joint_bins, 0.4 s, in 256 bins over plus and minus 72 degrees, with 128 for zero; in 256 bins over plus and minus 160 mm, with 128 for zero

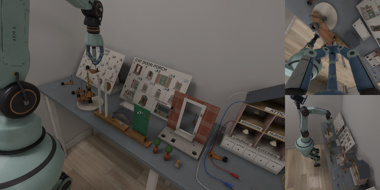R joints -12 1 108 -2 63 88, 385 82 1103, 0 0 -100, 26 -96 0, 0, tips 0 -8 146, 6 4 146, -8 4 146. Torso joints 270. Base. Camera -152 -559 1418, 73 44 -52, 57 -82 10

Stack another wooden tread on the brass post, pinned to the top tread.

128 130 130 128 124 128 0 128 125 129 130 129 130 125 130 130 128 128 128 128
